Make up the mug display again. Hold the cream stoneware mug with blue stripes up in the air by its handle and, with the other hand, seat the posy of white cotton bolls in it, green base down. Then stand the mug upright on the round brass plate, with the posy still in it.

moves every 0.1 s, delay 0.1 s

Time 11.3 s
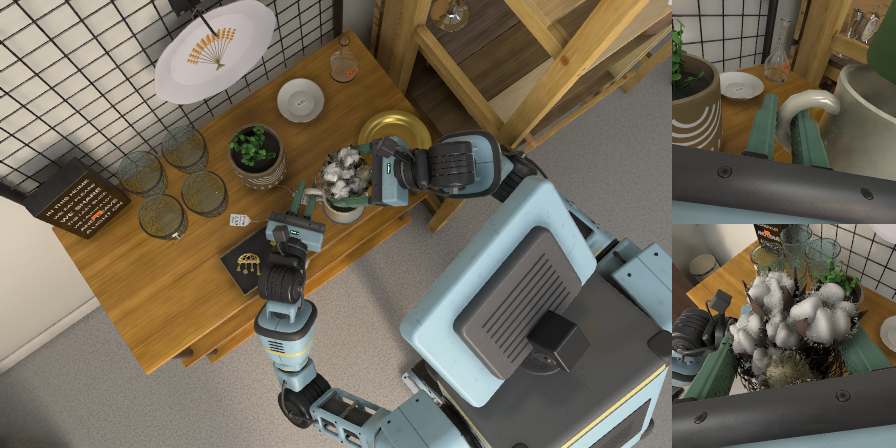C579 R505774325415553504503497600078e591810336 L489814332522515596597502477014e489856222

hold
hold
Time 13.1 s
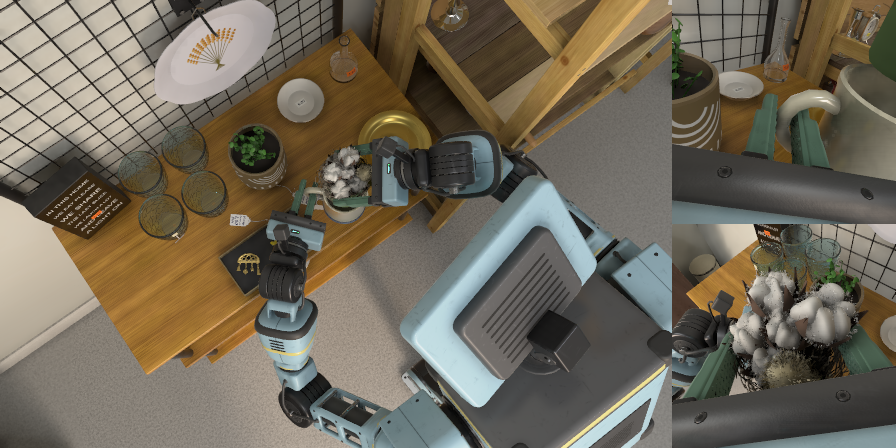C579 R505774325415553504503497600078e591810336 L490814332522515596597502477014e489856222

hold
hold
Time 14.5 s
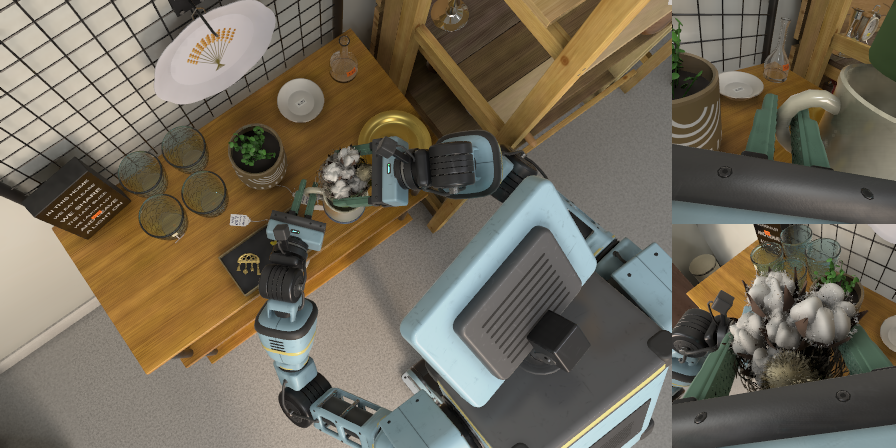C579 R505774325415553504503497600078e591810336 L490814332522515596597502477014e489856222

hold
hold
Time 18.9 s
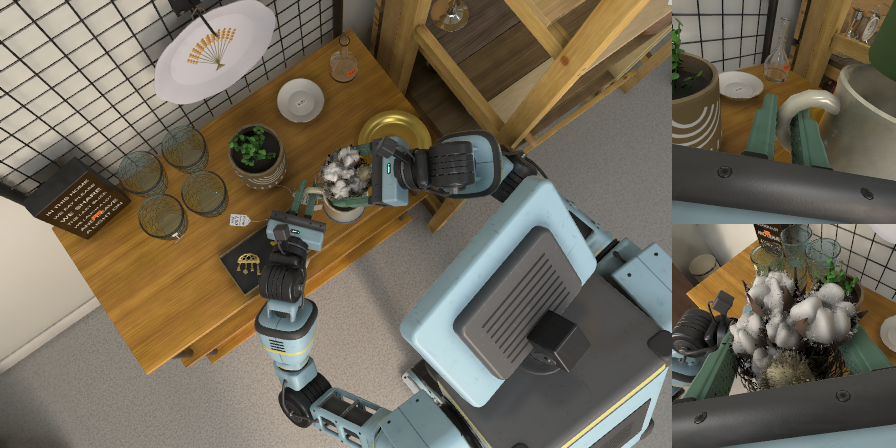C579 R505774325415553504503497600078e591810336 L490814332522515596597502477014e489856222

hold
hold
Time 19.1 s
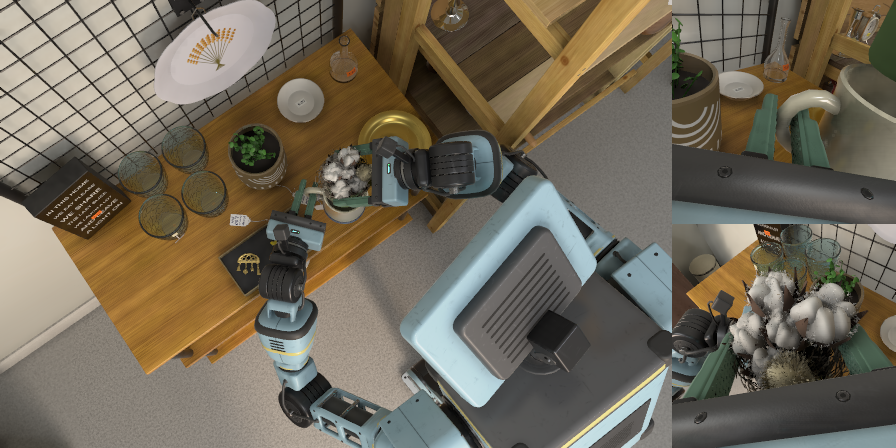C579 R505774325415553504503497600078e591810336 L490814332522515596597502477014e489856222

hold
hold
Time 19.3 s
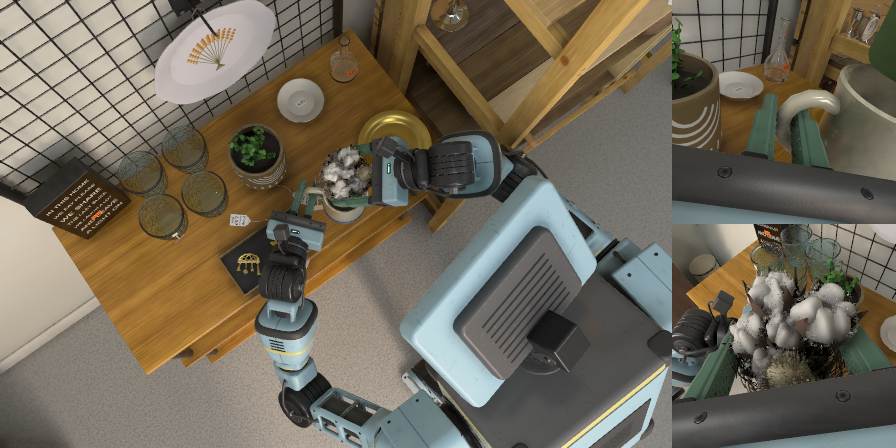C579 R505774325415553504503497600078e591810336 L490814332522515596597502477014e489856222

hold
hold
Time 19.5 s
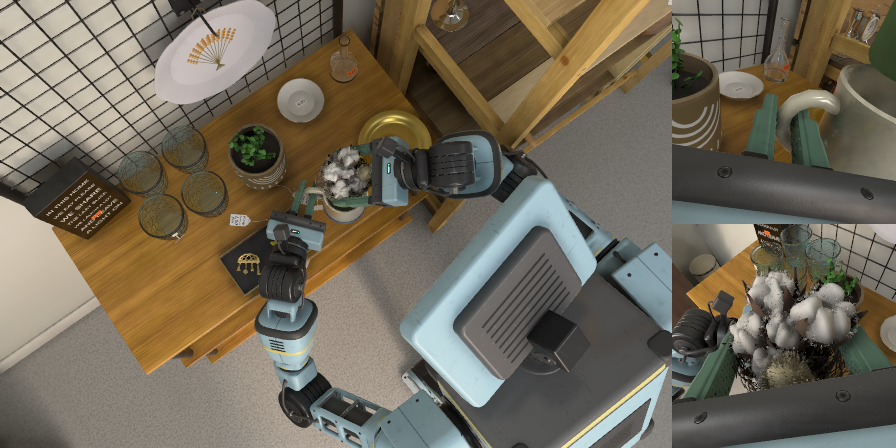C579 R505774325415553504503497600078e591810336 L490814332522515596597502477014e489856222

hold
hold
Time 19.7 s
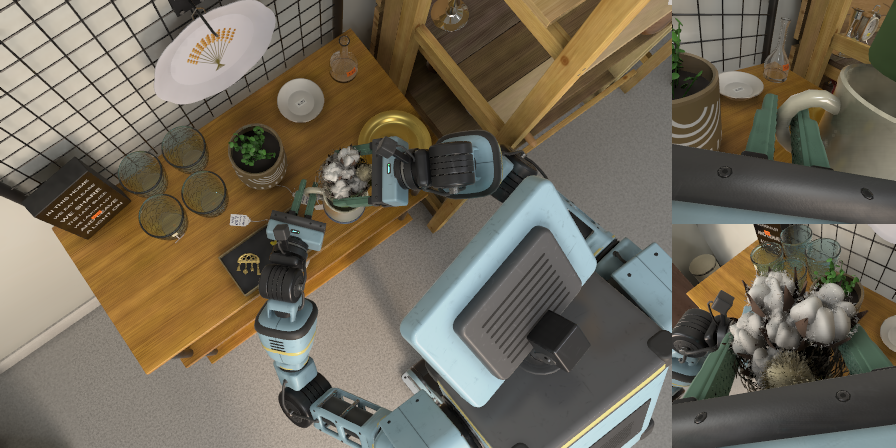C579 R505774325415553504503497600078e591810336 L490814332522515596597502477014e489856222

hold
hold
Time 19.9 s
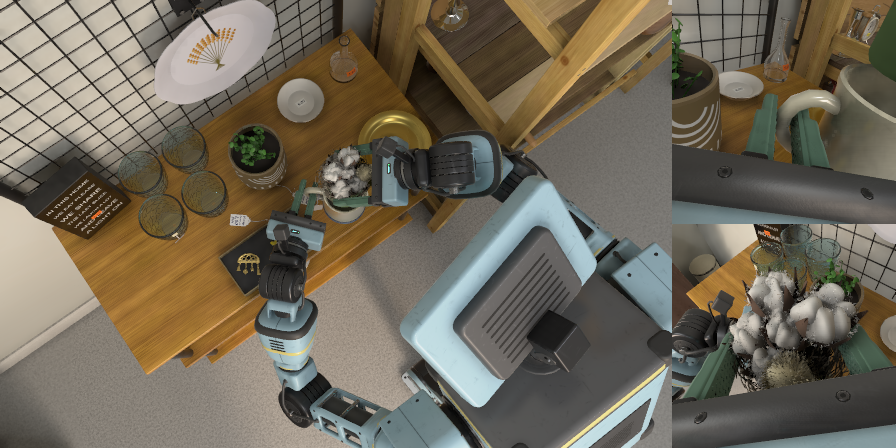C579 R505774325415553504503497600078e591810336 L490814332522515596597502477014e489856222

hold
hold
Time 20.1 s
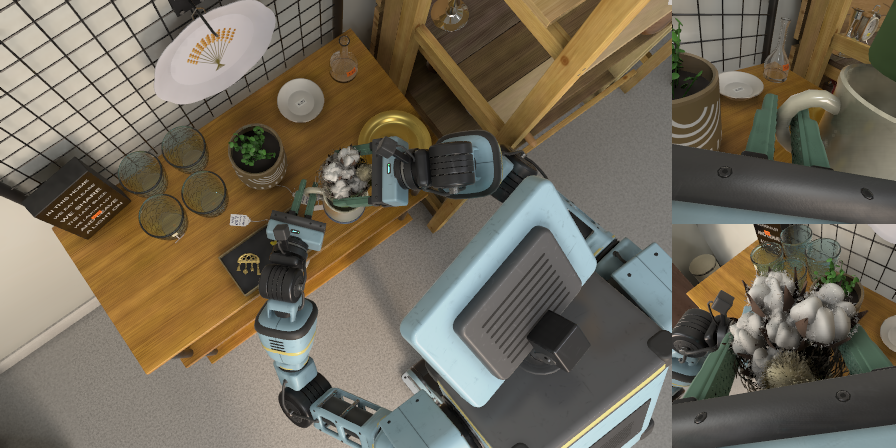C579 R505774325415553504503497600078e591810336 L490814332522515596597502477014e489856222

hold
hold
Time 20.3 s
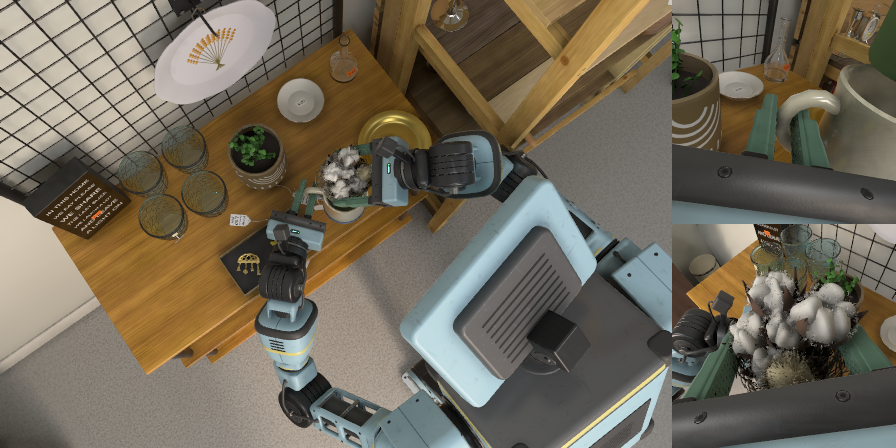C579 R505774325415553504503497600078e591810336 L490814332522515596597502477014e489856222

hold
hold
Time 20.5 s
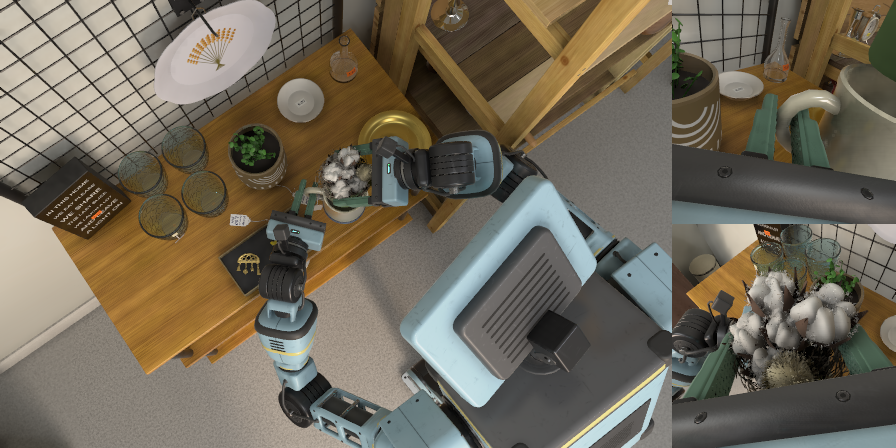C579 R505774325415553504503497600078e591810336 L490814332522515596597502477014e489856222

hold
hold
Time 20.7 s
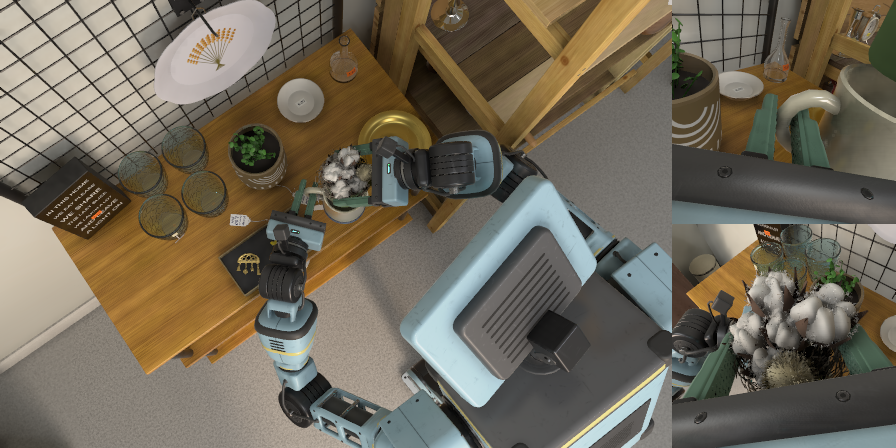C579 R505774325415553504503497600078e591810336 L490814332522515596597502477014e489856222

hold
hold
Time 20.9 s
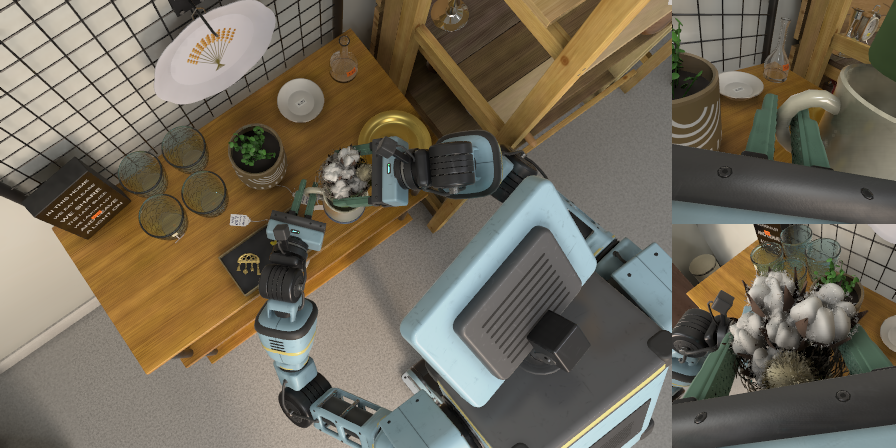C579 R505774325415553504503497600078e591810336 L490814332522515596597502477014e489856222

hold
hold
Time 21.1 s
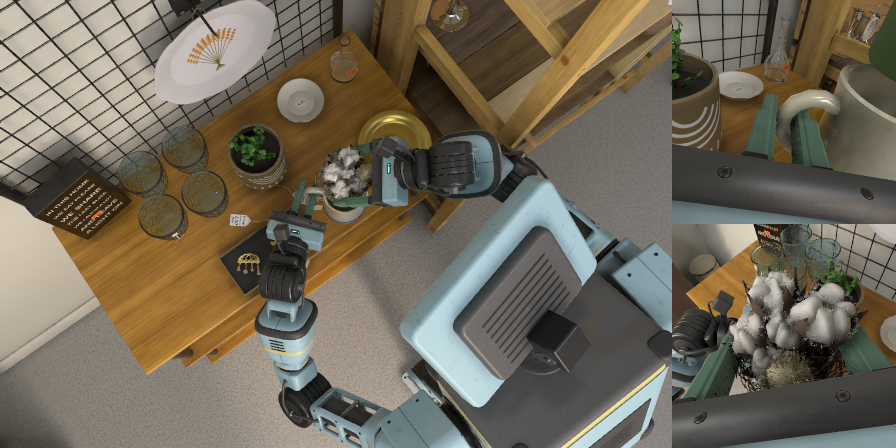C579 R505774325415553504503497600078e591810336 L490814332522515596597502477014e489856222

hold
hold
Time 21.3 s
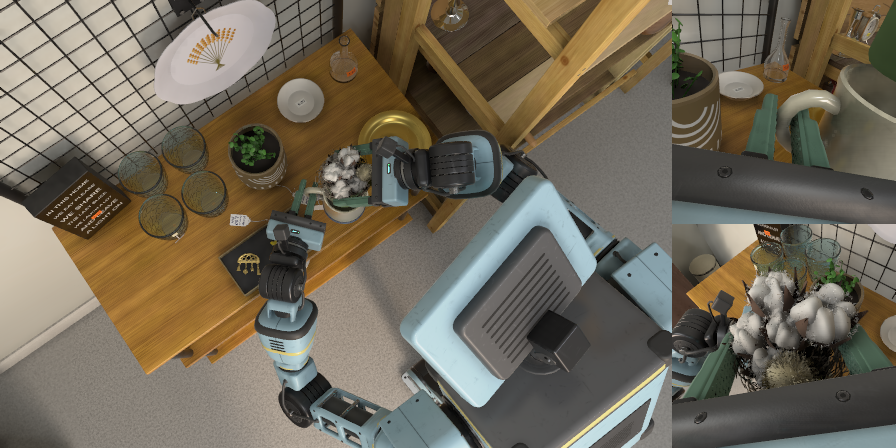C579 R505774325415553504503497600078e591810336 L490814332522515596597502477014e489856222

hold
hold
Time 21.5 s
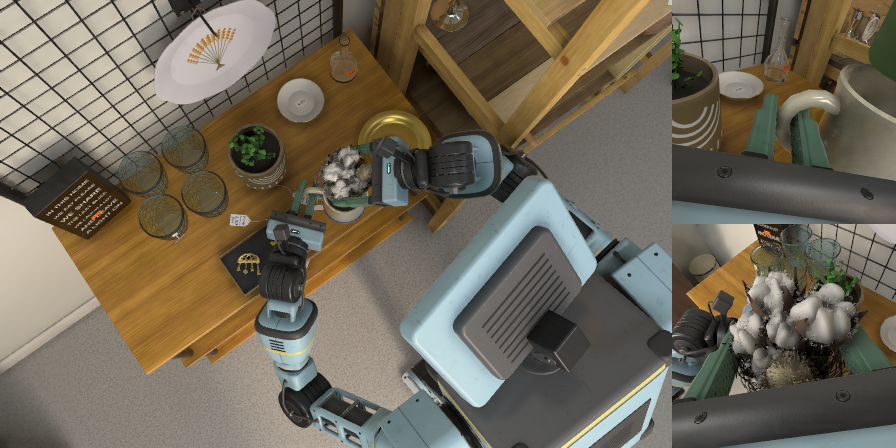C579 R505774325415553504503497600078e591810336 L490814332522515596597502477014e489856222

hold
hold
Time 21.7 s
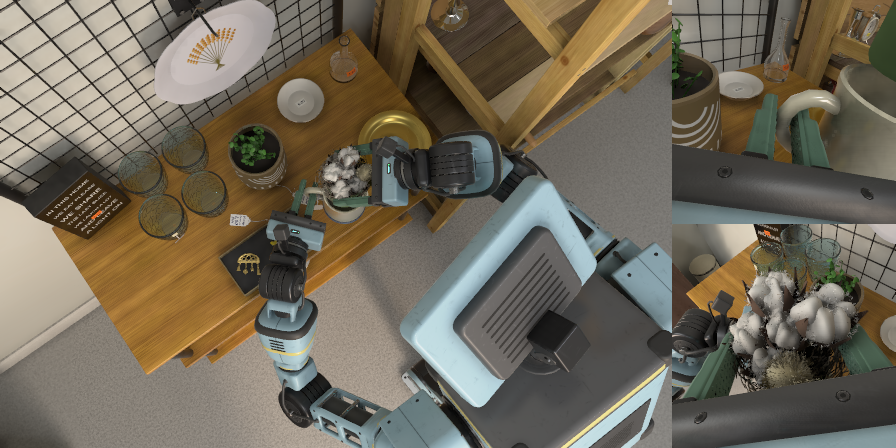C579 R505774325415553504503497600078e591810336 L490814332522515596597502477014e489856222

hold
hold
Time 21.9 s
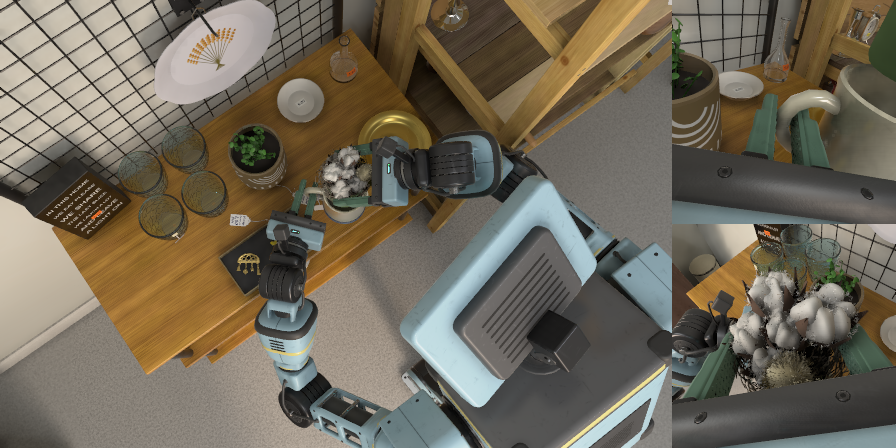C579 R505774325415553504503497600078e591810336 L490814332522515596597502477014e489856222

hold
hold
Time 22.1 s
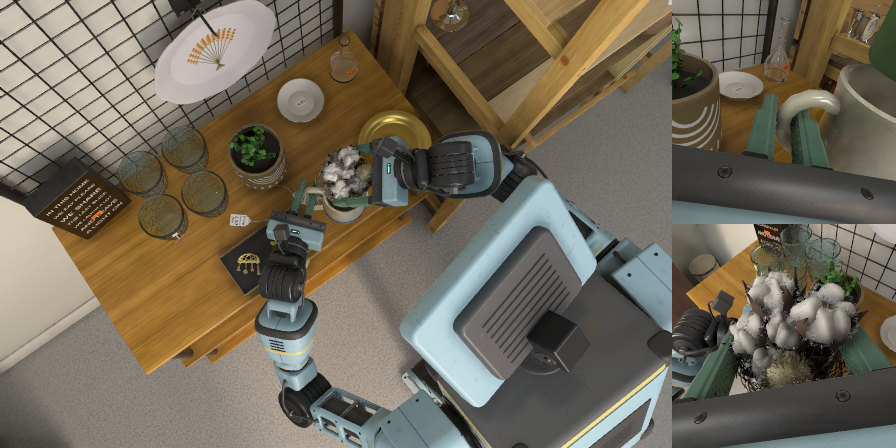C579 R505774325415553504503497600078e591810336 L490814332522515596597502477014e489856222

hold
hold
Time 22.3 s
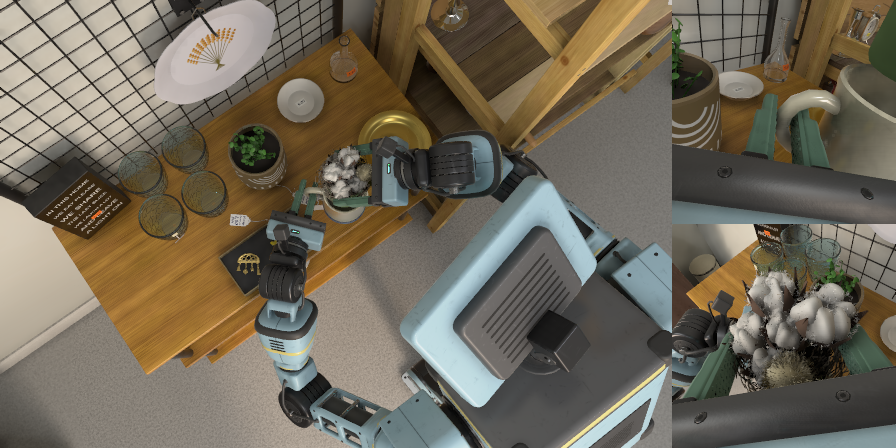C579 R505774325415553504503497600078e591810336 L490814332522515596597502477014e489856222

hold
hold
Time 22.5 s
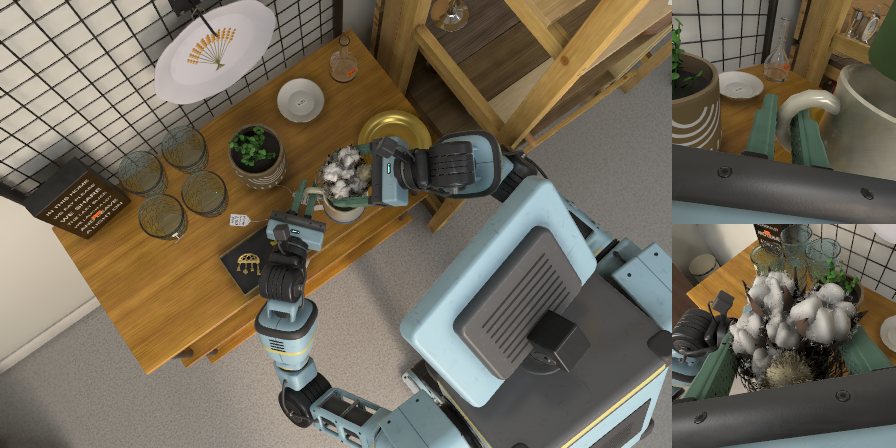C579 R505774325415553504503497600078e591810336 L490814332522515596597502477014e489856222

hold
hold
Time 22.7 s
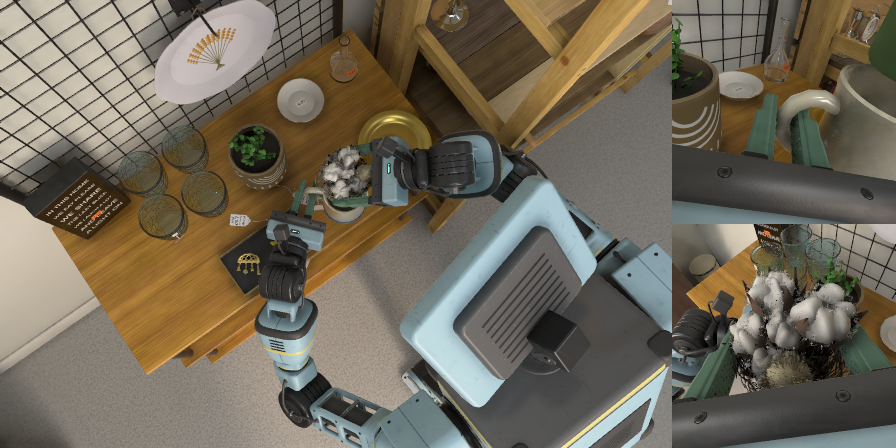C579 R505774325415553504503497600078e591810336 L490814332522515596597502477014e489856222

L501501503
R503501505500501500500e503499501 Le502499500
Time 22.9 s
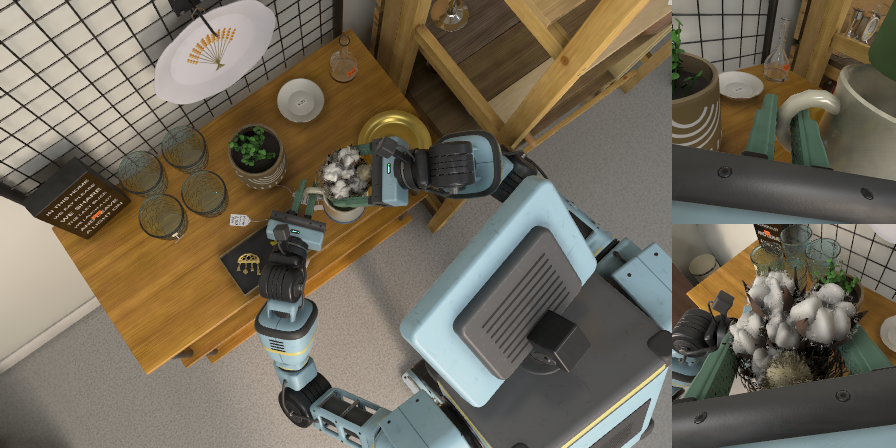C579 R505774325415553504503497600078e591810336 L490814332522515596597502477014e489856222

Re504498501 L501501503e504496498
R503500506e506497501 Le505493495
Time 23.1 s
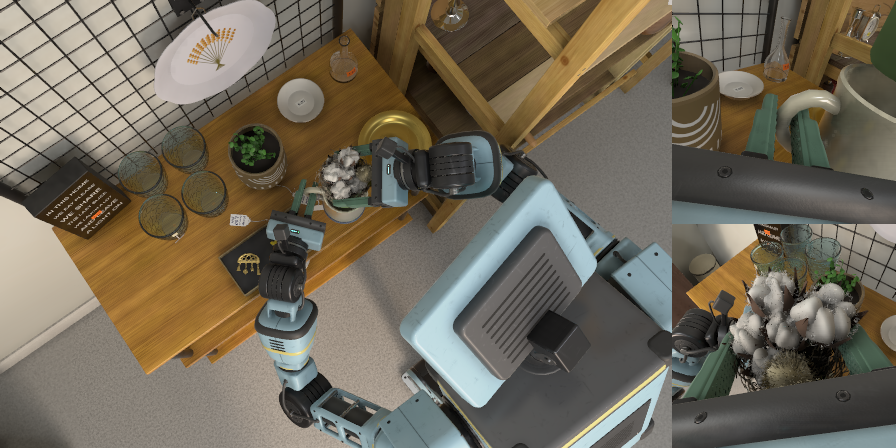C579 R505774324416553504503497600078e591810336 L489814332522515596597502477014e490856222

R504499507e508496500 L502501502e507490493
Re509496500 Le508489492
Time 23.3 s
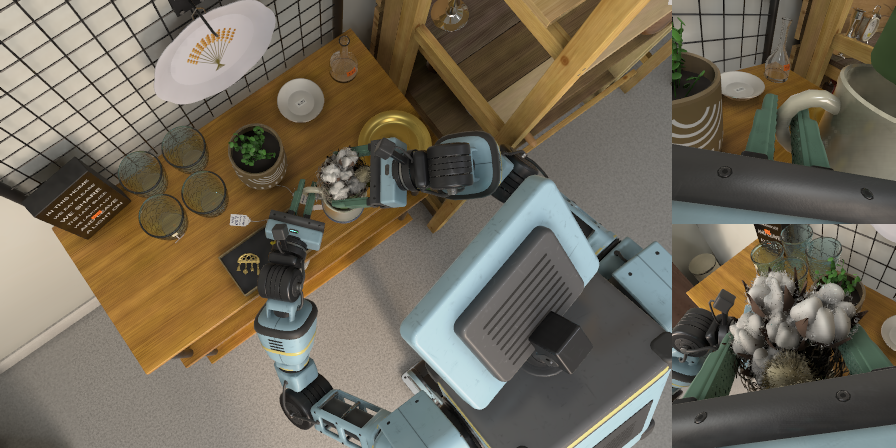C579 R504774324416553504503497600078e593809336 L489814332522515596597502477014e491853220

R505501507e510496499 Le508487492
Re511496499 Le509486492
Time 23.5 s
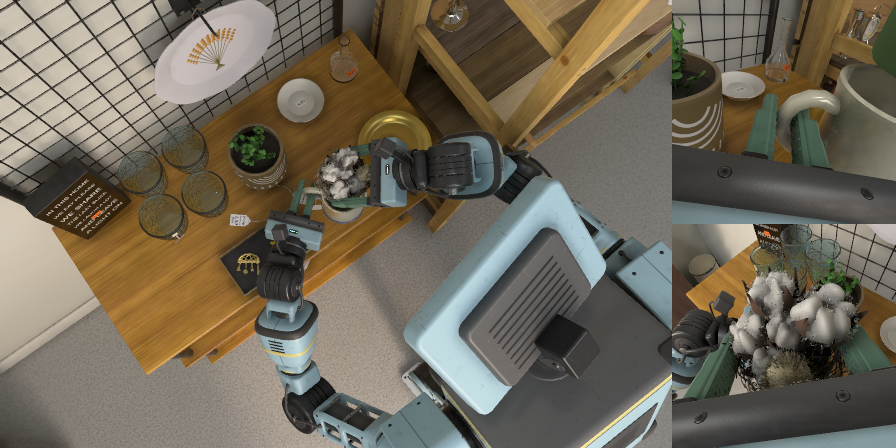C579 R505774325416553505503496600078e595807336 L489815332522515596597502477014e493850219

R504501506e511495498 L503500503e509485493
Re510495497 L502500503e508486494
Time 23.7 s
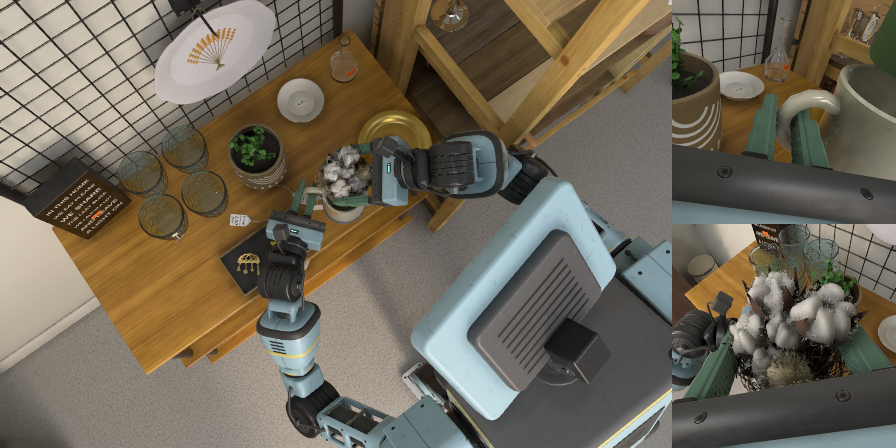C579 R505774326415553505504496600078e596807336 L489814332522515596597502477014e494849218

R500501499e508495496 Le506487495
R499499497e505495497 L499498498e505490496
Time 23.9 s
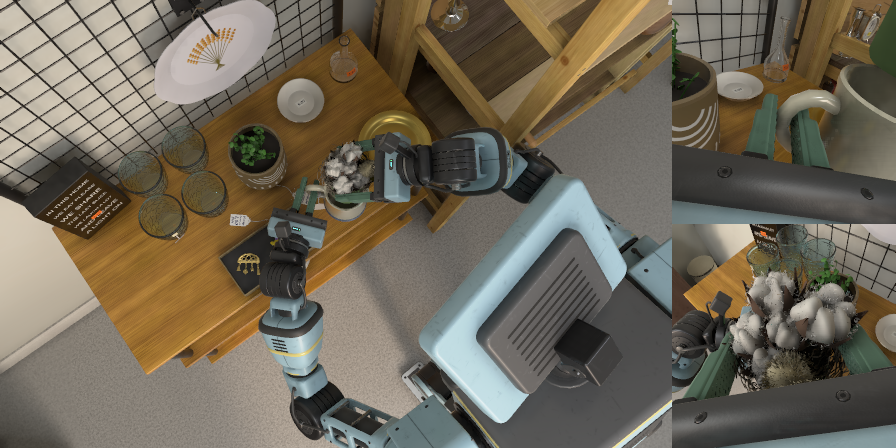C579 R506774327415553505504497600078e598805335 L490815333522515596597502477014e496845216

Re503496498 Le503494498
hold
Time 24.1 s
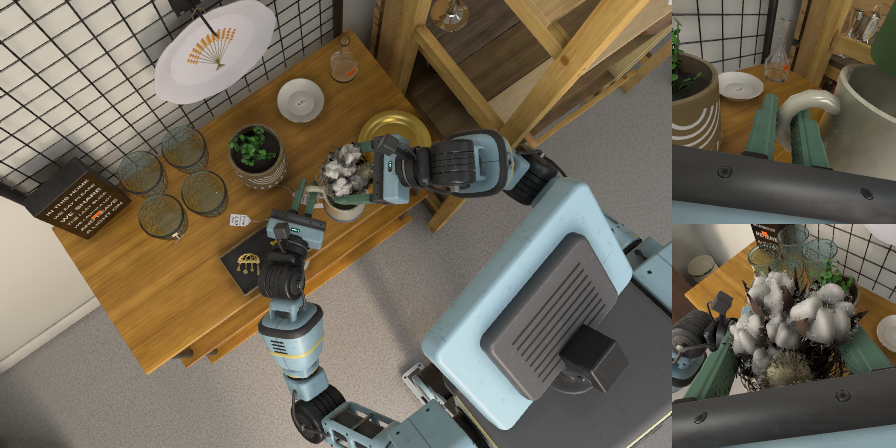C579 R505774326415553505504497600078e599804334 L489814333522515596597502477014e497843215

hold
hold
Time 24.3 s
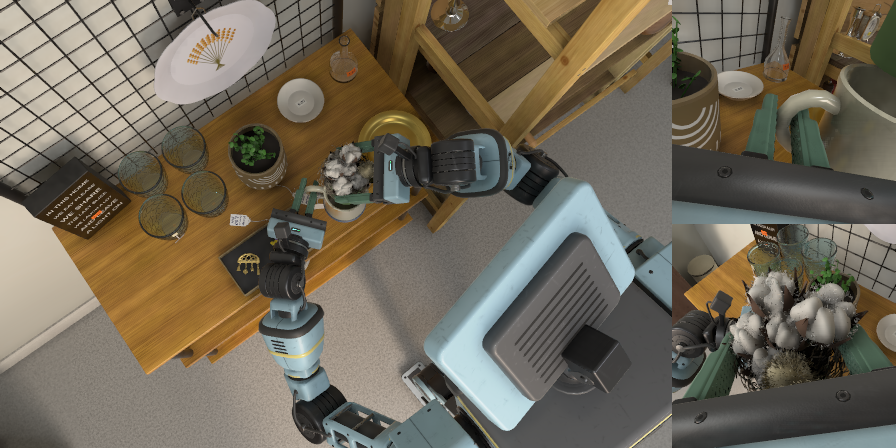C579 R506774326416553505504497600078e600804334 L490815333522515596597502477014e497843215

hold
hold
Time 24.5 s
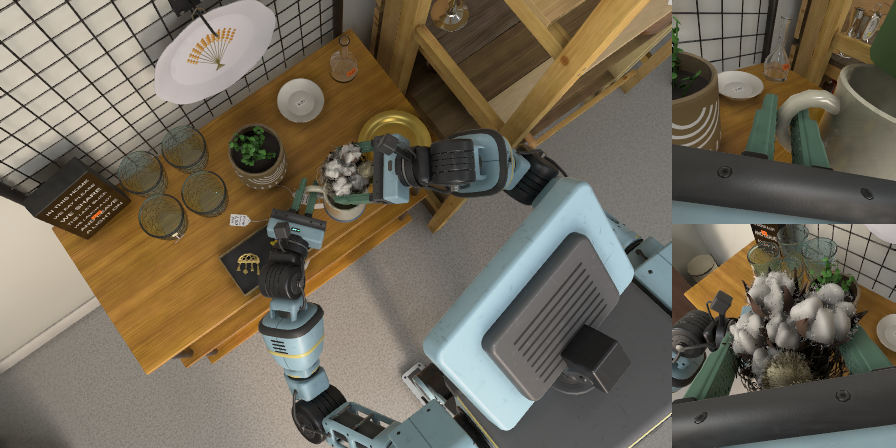C579 R505774326416553505504497600078e600804334 L490815333522515596597502477014e497843215

hold
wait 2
R499501500500500501500
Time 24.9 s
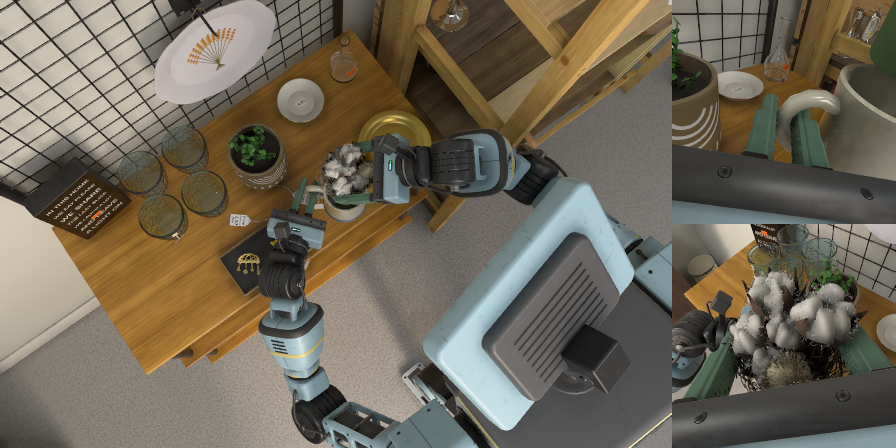C579 R506774326416553505504497600078e600804334 L490814333522515596597502477014e497843215

R499504500
R499510500499500501500
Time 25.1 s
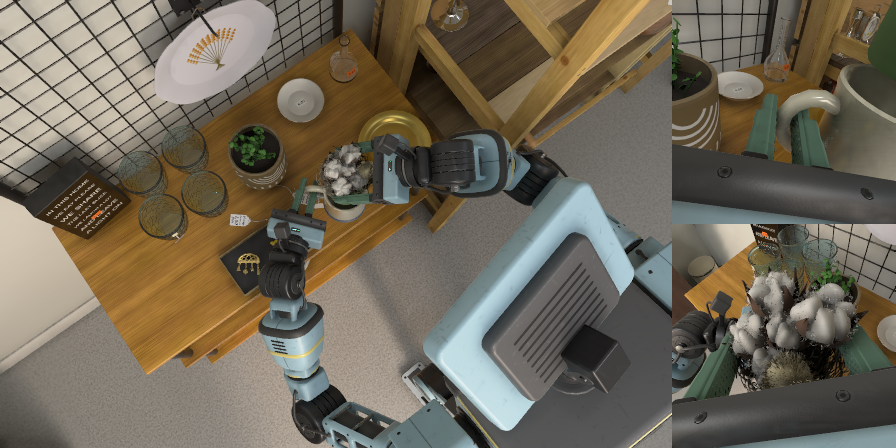C579 R505774326415553505504497600078e600804334 L490814333522515596597502477014e497843215

R499515500
R500520500499500501500
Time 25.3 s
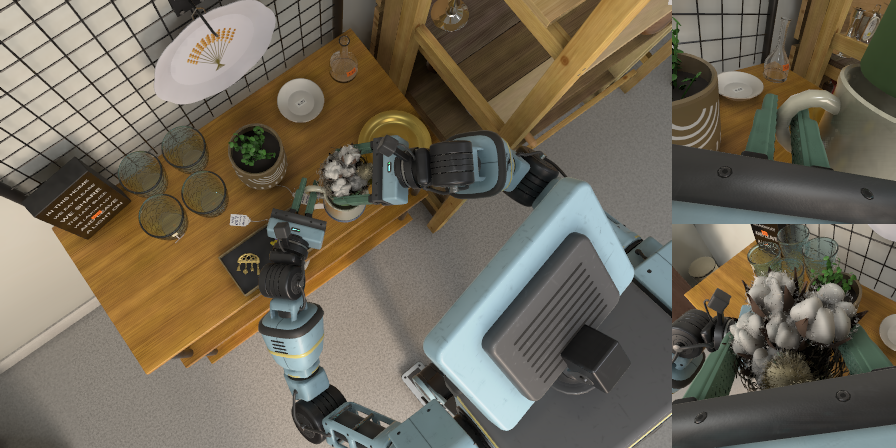C579 R505778326415552504504498600078e601808334 L490814333522515596597502477014e497843215

R501523500
R500527500
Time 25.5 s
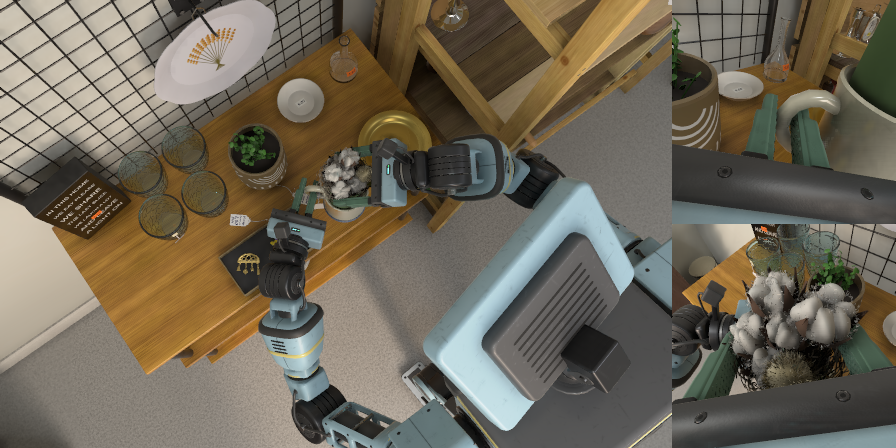C579 R505782326415552504504498600078e602810334 L490814333522515596597502477014e497843215

R500530500
R500531500
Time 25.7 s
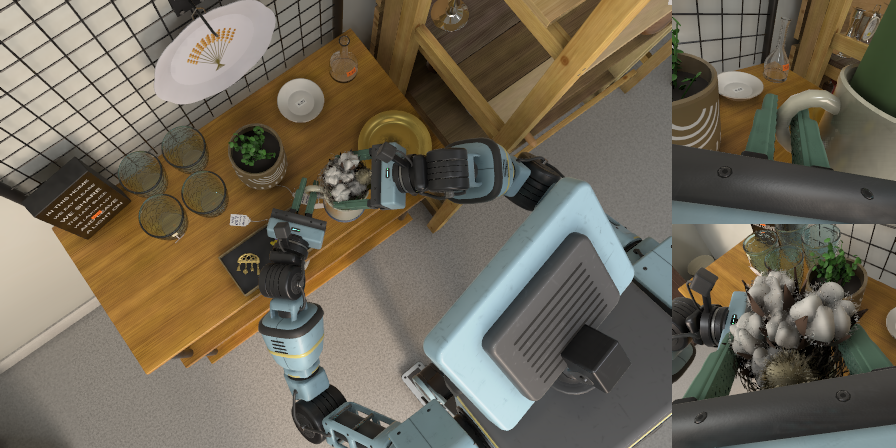C579 R505788326414552504504498600078e604814333 L490814333522515596597502477014e497843215

R501528500
R501523500
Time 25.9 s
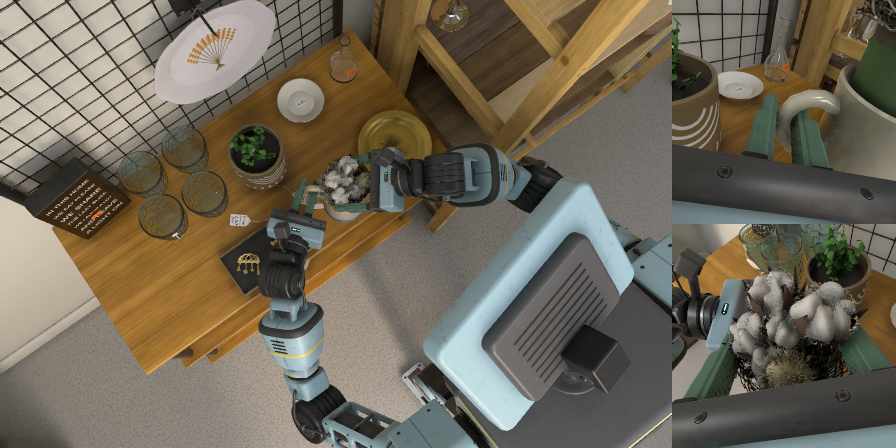C579 R505796326414552504504498600078e608820332 L490814333522515596597502477014e497843215

R500518500e505513494
R500512500
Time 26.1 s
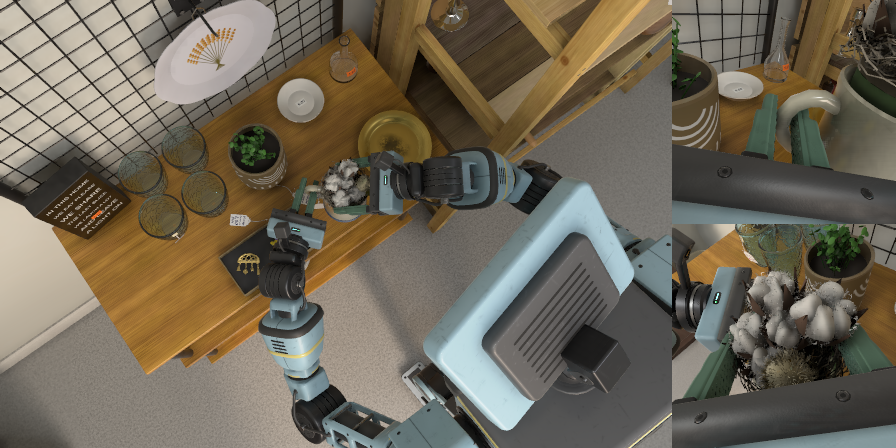C579 R505799326414552504504498600078e609822332 L490814333522515596597502477014e497843215

R500507500
R500503500
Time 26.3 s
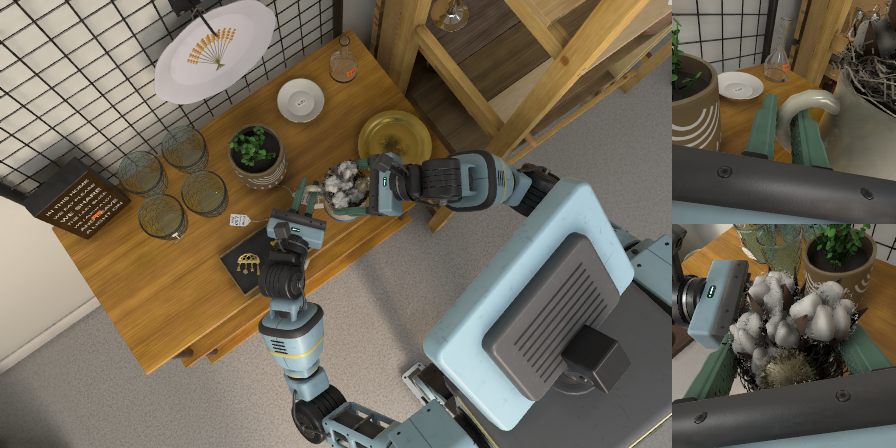C579 R505802326414552504504498600078e609824330 L490814333522515596597502477014e497843215

hold
hold
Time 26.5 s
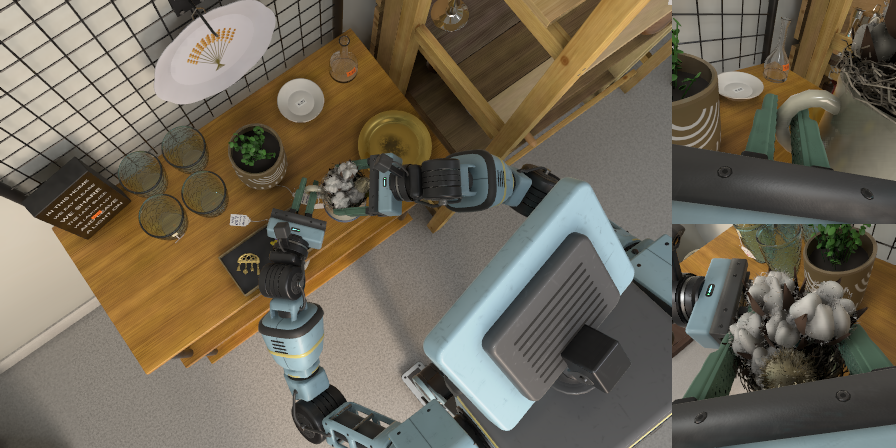C579 R505802326414552504504498600078e610824330 L490814333522515596597502477014e497843215

hold
R500500500500500500532
hold
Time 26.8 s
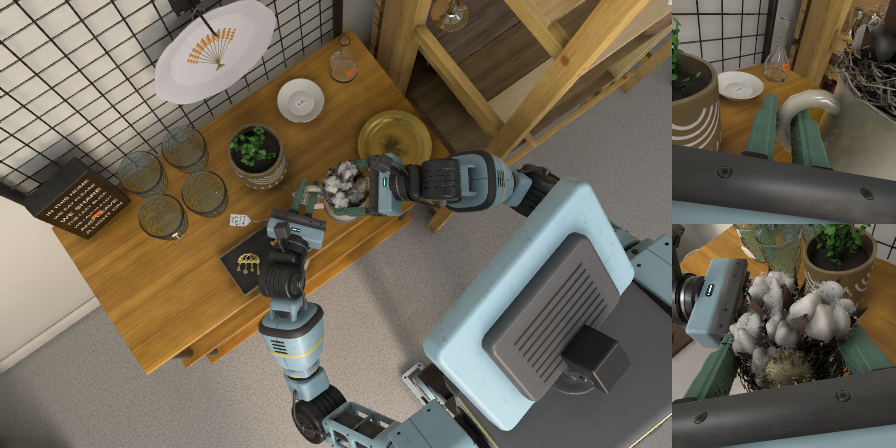C579 R505802326414552504504498600079e610824330 L490814333522515596597502477014e497843215

hold
hold
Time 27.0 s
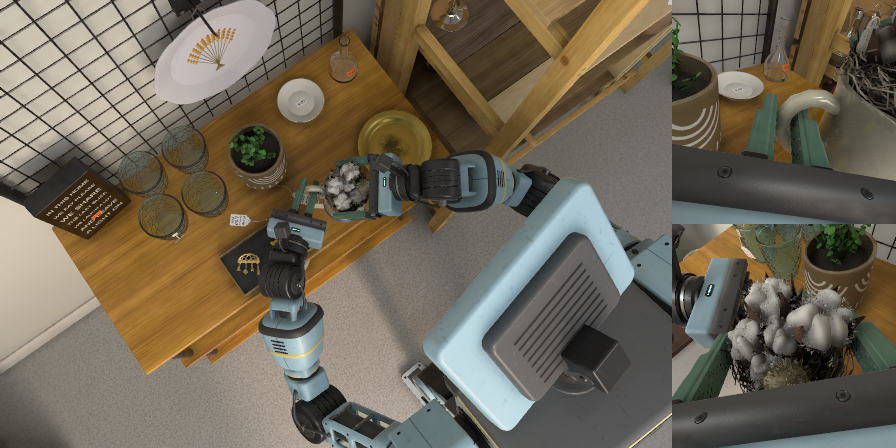C579 R505802326414552504504498600108e610825330 L490814333522515596597502477014e497843215

hold
hold
